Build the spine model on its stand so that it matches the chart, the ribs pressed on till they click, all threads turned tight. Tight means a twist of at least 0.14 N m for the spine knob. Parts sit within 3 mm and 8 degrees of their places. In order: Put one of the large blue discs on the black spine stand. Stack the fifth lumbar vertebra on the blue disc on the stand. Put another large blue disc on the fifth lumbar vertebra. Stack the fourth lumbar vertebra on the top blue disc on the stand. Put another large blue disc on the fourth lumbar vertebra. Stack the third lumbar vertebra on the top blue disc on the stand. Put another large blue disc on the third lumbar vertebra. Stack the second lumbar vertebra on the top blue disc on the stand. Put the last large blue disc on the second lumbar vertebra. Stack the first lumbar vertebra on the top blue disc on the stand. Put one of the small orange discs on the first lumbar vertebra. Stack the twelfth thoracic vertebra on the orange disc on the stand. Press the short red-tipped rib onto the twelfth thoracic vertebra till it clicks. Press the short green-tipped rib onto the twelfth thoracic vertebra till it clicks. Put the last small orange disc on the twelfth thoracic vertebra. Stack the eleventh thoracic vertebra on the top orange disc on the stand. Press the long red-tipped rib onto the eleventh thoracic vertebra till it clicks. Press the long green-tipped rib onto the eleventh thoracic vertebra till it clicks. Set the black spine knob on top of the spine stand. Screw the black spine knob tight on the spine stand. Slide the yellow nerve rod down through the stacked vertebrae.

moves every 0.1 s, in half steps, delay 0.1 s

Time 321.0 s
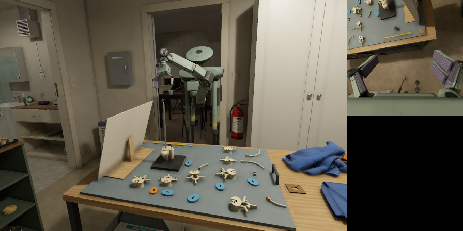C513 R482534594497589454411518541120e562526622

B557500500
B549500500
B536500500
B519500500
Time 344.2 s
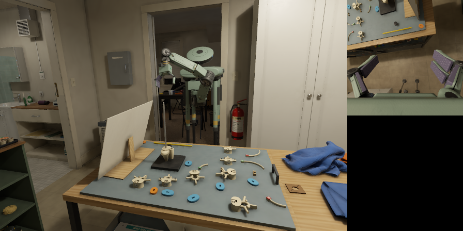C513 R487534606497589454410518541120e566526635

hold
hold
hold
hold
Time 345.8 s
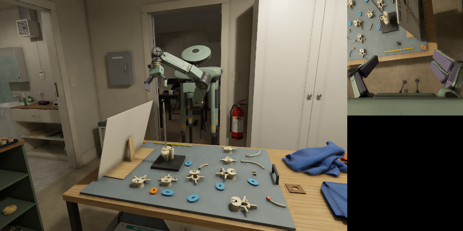C513 R473534567497589455410518541120e552526596

hold
hold
hold
hold
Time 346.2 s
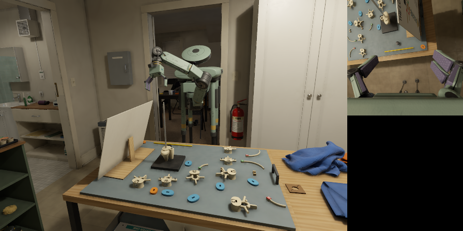C513 R473534568497589454410518541120e553526597

hold
B499500500
B490500500
B476500500
B460500500
B448500500
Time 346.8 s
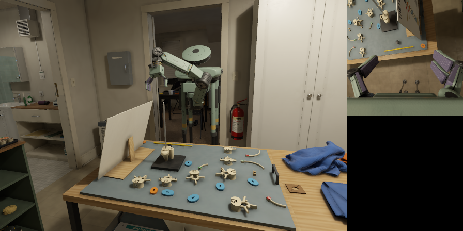C513 R475535573497589455410518541120e555526605

B443500500
B441500500
B446500500
B456500500
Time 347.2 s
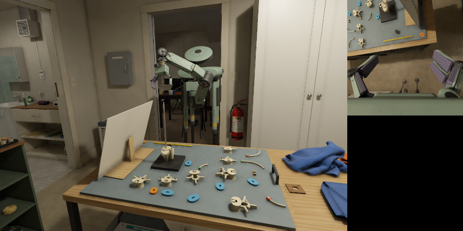C513 R482534593497589454410518541120e561526622

B471500500
B486500500
hold
hold
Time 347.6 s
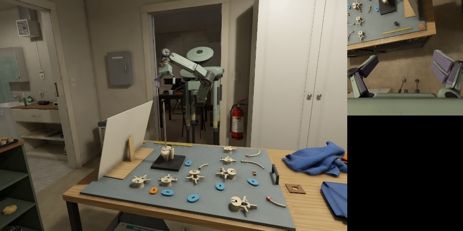C513 R487534607497589454410518541120e566526635

hold
hold
hold
hold
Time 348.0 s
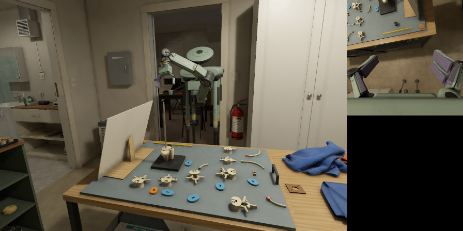C513 R487534606497589454410518541120e566526634

B501500500
B508500500
B521500500
B536500500
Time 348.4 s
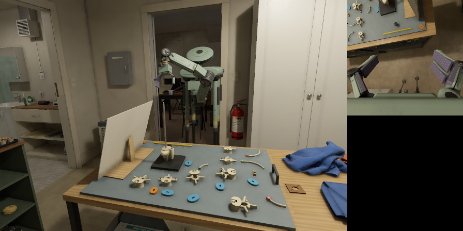C513 R486534603497589454410518541120e564526631

B550500500
B557499500
B559499500
B556500500
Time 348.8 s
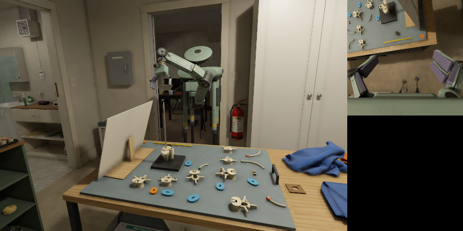C513 R478534582497589454410518541120e557526610

B546500500
B532500501
B515500501
hold
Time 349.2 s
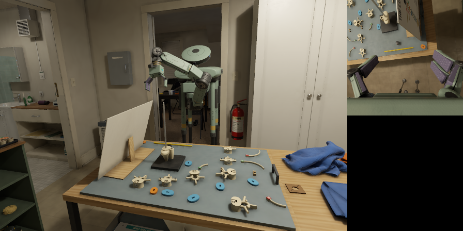C513 R473534567497589455410518540120e553526597

hold
hold
hold
hold
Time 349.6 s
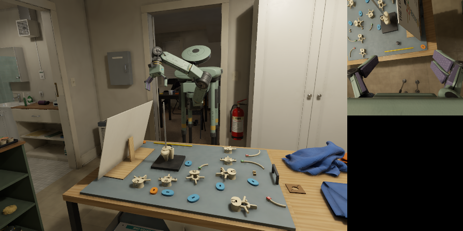C513 R474534568497589454410518540120e553526597

hold
B500500500
B494500500
B481500500
B465500500
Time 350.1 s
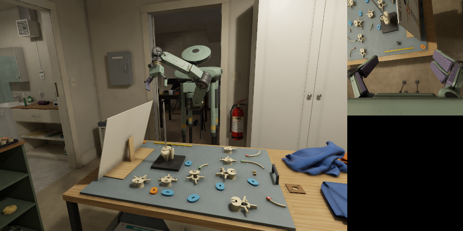C513 R474535569497589455410518540120e554526599

B451500500
B443500500
B440500500
B444500500
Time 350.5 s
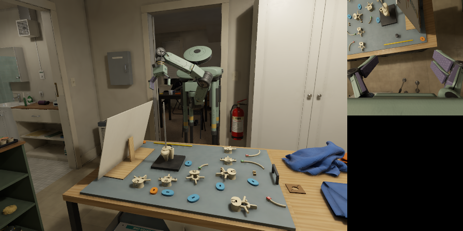C513 R481534589497589455410518540120e561526620

B453500500
B465500500
B483500500
hold
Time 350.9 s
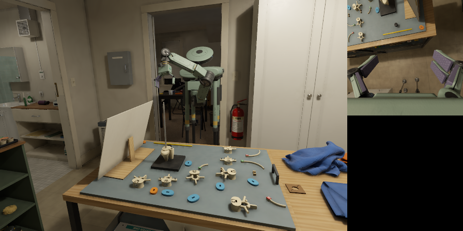C513 R487533606497589454410518540120e566526635

hold
hold
hold
hold
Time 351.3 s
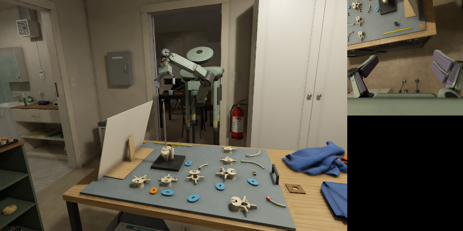C513 R487534605497589454410518540120e566526634

hold
hold
B505500500
B516500500
B532500500
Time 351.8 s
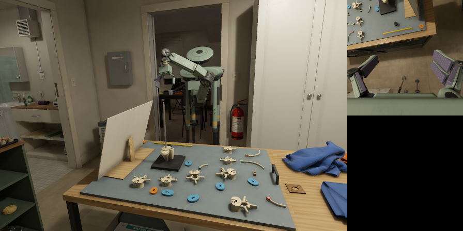C513 R486534605497589454410518540120e565526632

B547499500
B557499500
B559499500
B558499500
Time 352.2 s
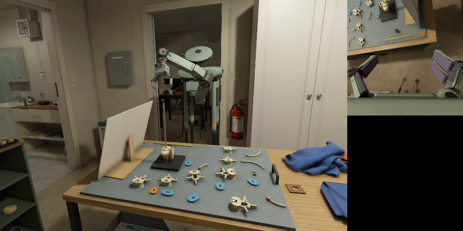C513 R479534586497589454410518540120e558526612

B549499500
B537500500
B521500500
hold
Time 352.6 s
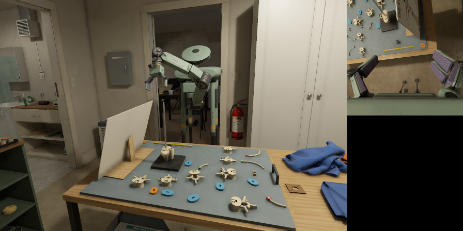C513 R473535568497589455410518540120e552526596

hold
hold
hold
hold
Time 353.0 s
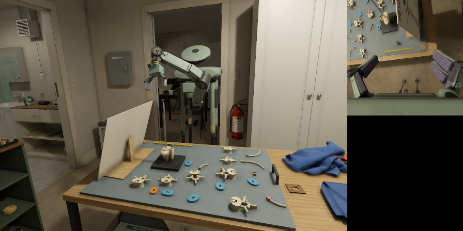C513 R473534568497589454410518540120e552526597

hold
hold
B499500500
B493500500
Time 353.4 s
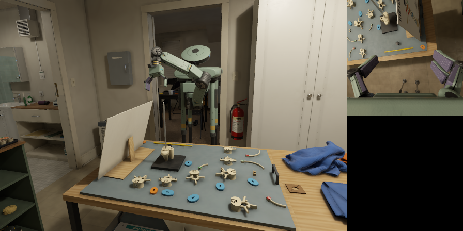C513 R473534568497589454410518540120e552526597

B479500500
B463500500
B450500500
B442500500
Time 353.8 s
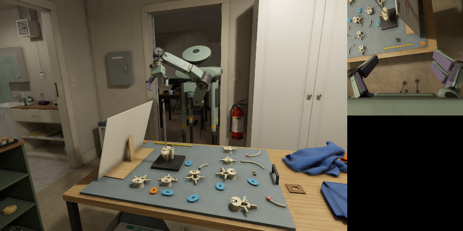C513 R477534580497589455410518540120e556526609

B440500500
B445500500
B453500500
B467500500
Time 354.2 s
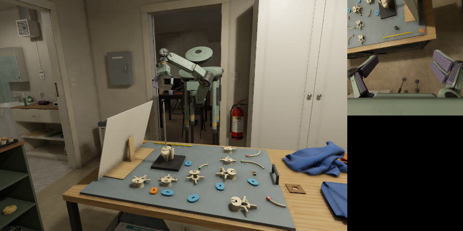C513 R485534602497589454410518540120e564526631

B483500500
hold
hold
hold
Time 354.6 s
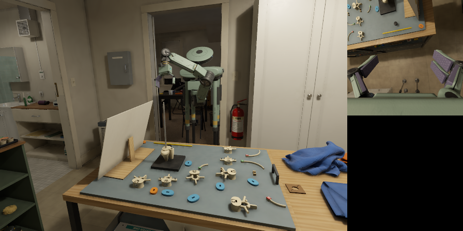C513 R486534606497589454410518540120e565526635

hold
hold
hold
hold
B506500500
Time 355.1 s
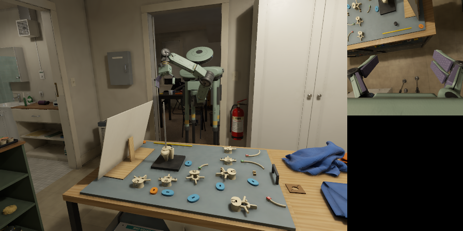C513 R486534606497589454410518540120e565526634

B518500500
B534500500
B547499500
B557499500
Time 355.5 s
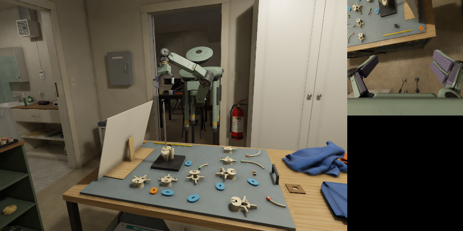C513 R483534598497589454410518540120e561526623

B560499500
B556499500
B547499500
B535500500
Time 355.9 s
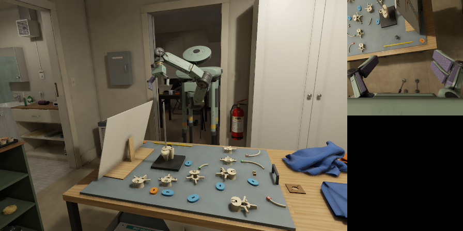C513 R475534575497589455410518540120e553526602

B520500500
hold
hold
hold
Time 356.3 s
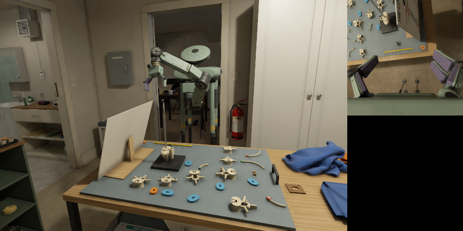C513 R472534567497589455410518540120e551526596

hold
hold
hold
hold
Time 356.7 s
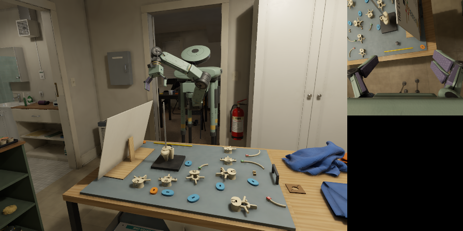C513 R473534568497589454410518540120e552526597

B496500500
B485500500
B470500500
B455500500
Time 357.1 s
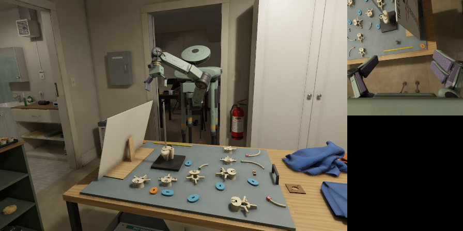C513 R474535573497589455410518540120e553526602

B445500500
B439500500
B442500500
B449500500
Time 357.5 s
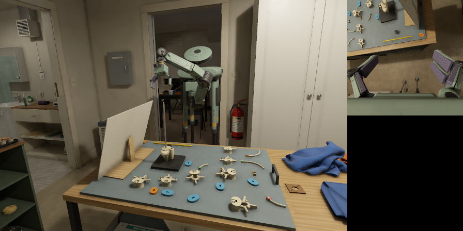C513 R482534596497589454410518540120e561526625

B461500500
B477500500
hold
hold
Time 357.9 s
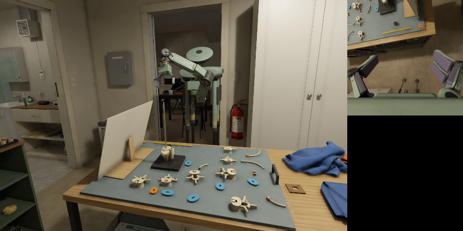C513 R486534607497589454410518540120e565526635

hold
hold
hold
hold
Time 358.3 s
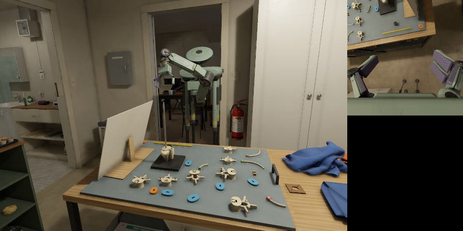C513 R486534606497589454410518540120e565526635

hold
B503500500
B512500500
B527500500
B542500500
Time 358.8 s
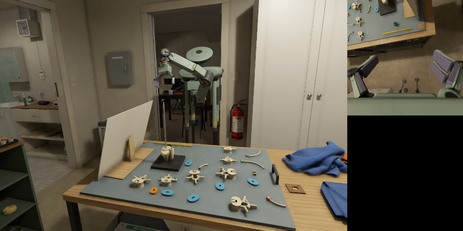C513 R485534604497589454410518540120e563526630

B553499500
B559499500
B558500501
B552500501
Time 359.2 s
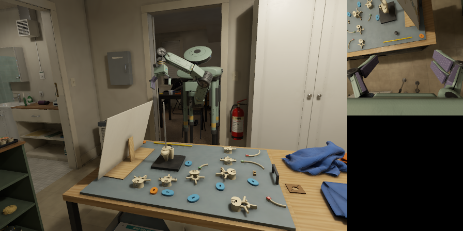C513 R478534586497589454410518540120e557526614

B540500500
B527500500
hold
hold
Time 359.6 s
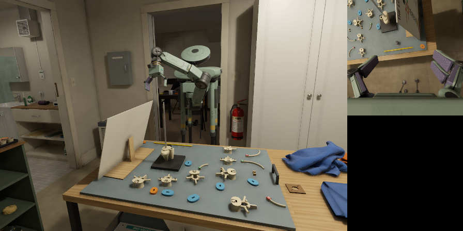C513 R472535568497589455410518540120e552526597

hold
hold
hold
hold
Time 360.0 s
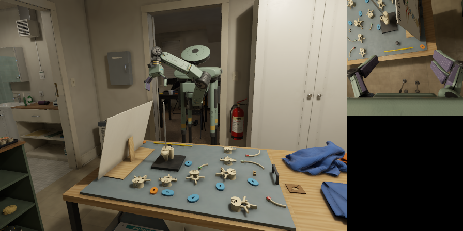C513 R473534569497589454410518540120e552526597

hold
B499500500
B490500500
B476500500
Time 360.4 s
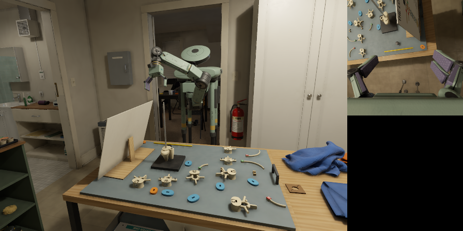C513 R473534568497589454410518540120e552526598

B460500500
B448500500
B441500500
B441500500
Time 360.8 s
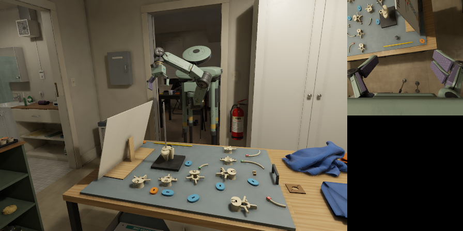C513 R478534585497589454410518540120e558526617

B445500500
B457500500
B471500500
B486500500
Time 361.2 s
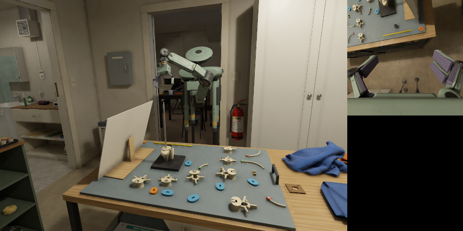C513 R485534605497589454410518540120e565526635

hold
hold
hold
hold
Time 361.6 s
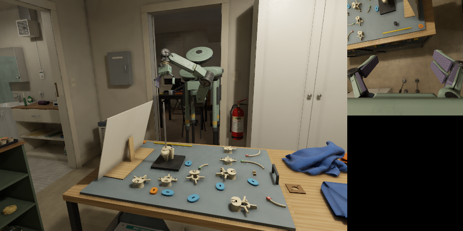C513 R486534606497589454410518540120e565526635

hold
hold
B501500500
B507500500
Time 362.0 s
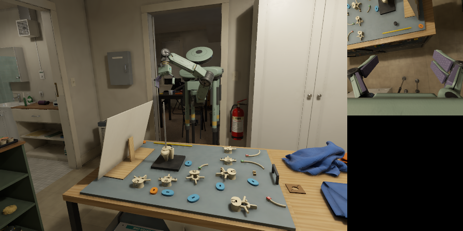C513 R486534606497589454410518540120e565526635

B520500500
B536500500
B550499500
B558499500
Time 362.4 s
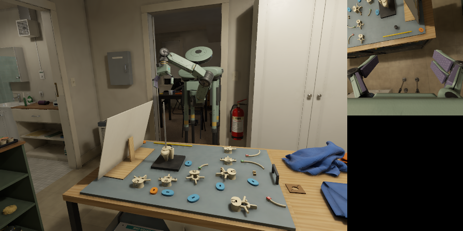C513 R482534594497589454410518540120e560526623

B559499500
B556500500
B547500500
B535500500
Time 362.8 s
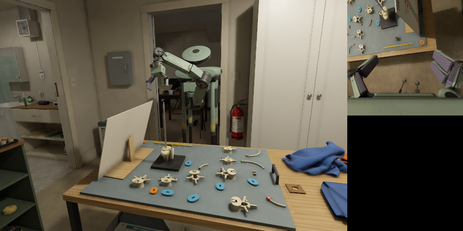C513 R474534572497589455410518540120e553526601

B518499500
hold
hold
hold
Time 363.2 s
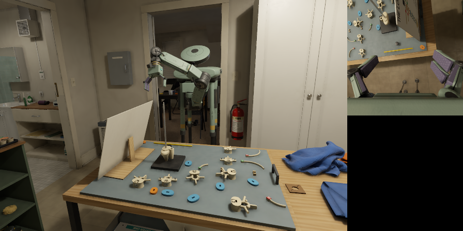C513 R472534569497589454410518540120e551526597

hold
hold
hold
hold
hold
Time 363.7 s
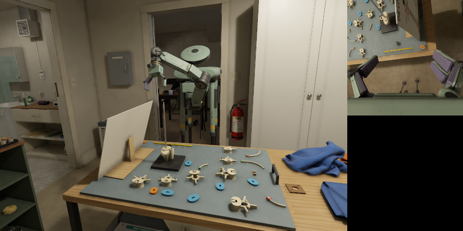C513 R472534568497589454410518540120e551526597

B499500500
B490500500
B476500500
B460500500
B448500499
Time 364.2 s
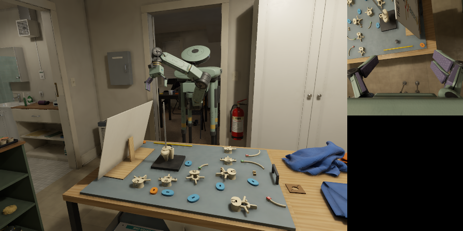C513 R475534576497589455410518540120e554526605

B441500499
B440500499
B446500500
B456500500
